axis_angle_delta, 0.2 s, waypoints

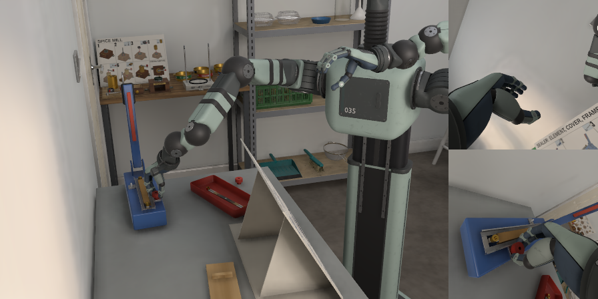R 538 -476 80, -1 -1 -100, -21 -98 1, 19, tips 12 23 104, 20 55 105, 5 54 105, -9 36 47. L 434 3 452, 59 -50 -64, -49 41 -77, 49, tips 12 -8 104, 17 -70 105, 4 -70 105, -11 -71 102. Base. Camera 1567 433 755, -78 -50 -37, -53 85 -4

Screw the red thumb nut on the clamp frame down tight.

right position: 0.0 0.1 0.1; rotation: 0.47 0.88 0.02 0.1; gripper: 0.4; thumb: 0.2 0.7 -0.2; index: -0.1 -0.4 -0.1; middle: 0.0 -0.3 -0.1; ring: 0.0 0.0 0.0
left position: 0.0 0.0 0.0; rotation: 0.63 -0.76 0.13 0.1; gripper: 4.9; thumb: 0.0 0.0 0.0; index: 0.0 0.0 0.0; middle: 0.0 0.0 0.0; ring: 0.0 0.0 0.0
base: 0.0 0.0 0.0
